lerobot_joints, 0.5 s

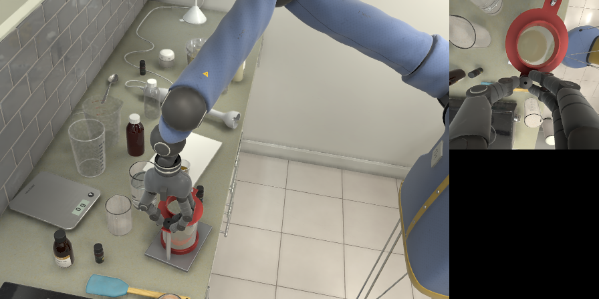R joints 111 6 -114 91 -68 21 -8, 764 123 1079, 0 1 -100, -100 -5 0, 16, tips 0 -19 176, 15 18 178, -15 19 178. Torso joints 773. Base. Camera 559 892 2022, 8 -75 -66, -98 -18 8
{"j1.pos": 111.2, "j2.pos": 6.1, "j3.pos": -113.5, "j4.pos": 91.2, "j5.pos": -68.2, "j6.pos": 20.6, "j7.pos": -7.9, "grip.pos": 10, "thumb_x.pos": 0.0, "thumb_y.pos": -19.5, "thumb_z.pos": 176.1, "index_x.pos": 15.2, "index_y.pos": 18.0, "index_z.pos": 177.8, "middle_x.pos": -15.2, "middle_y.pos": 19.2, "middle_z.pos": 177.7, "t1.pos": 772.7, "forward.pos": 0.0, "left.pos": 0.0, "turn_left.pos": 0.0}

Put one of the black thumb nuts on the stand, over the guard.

{"j1.pos": 111.3, "j2.pos": 6.5, "j3.pos": -113.3, "j4.pos": 92.1, "j5.pos": -68.2, "j6.pos": 20.3, "j7.pos": -7.4, "grip.pos": 1, "thumb_x.pos": 0.0, "thumb_y.pos": -4.4, "thumb_z.pos": 170.2, "index_x.pos": 15.2, "index_y.pos": 8.7, "index_z.pos": 174.9, "middle_x.pos": -15.2, "middle_y.pos": 6.6, "middle_z.pos": 173.4, "t1.pos": 772.5, "forward.pos": 0.0, "left.pos": 0.1, "turn_left.pos": 0.0}
